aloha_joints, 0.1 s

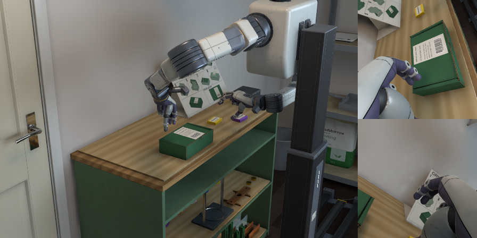R joints -5 23 -88 115 -85 -90 88, 261 -7 152, 69 0 -73, 73 -2 69, 68, tips 15 5 125, 24 88 125, 6 88 125, -10 40 66, -21 39 60. L joints 50 88 -84 121 101 -37 -55, 344 317 174, -2 5 -100, -33 94 6, 68, tips 15 -5 124, 23 -88 126, 7 -88 125, -10 -40 66, -21 -39 59. Torso joints 888. Base. Camera -677 1732 903, 53 -76 -38, -82 -57 0
[0.871, 1.542, -1.464, 2.105, 1.763, -0.644, -0.952, 0.71, 0.015, -0.005, 0.124, 0.023, -0.088, 0.126, 0.007, -0.088, 0.125, -0.010, -0.040, 0.066, -0.021, -0.039, 0.059, -0.084, 0.403, -1.543, 2.014, -1.477, -1.563, 1.542, 0.71, 0.015, 0.005, 0.125, 0.024, 0.088, 0.125, 0.006, 0.088, 0.125, -0.010, 0.040, 0.066, -0.021, 0.039, 0.060, 0.888, 0.000, 0.000, 0.000]

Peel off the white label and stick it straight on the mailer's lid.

done
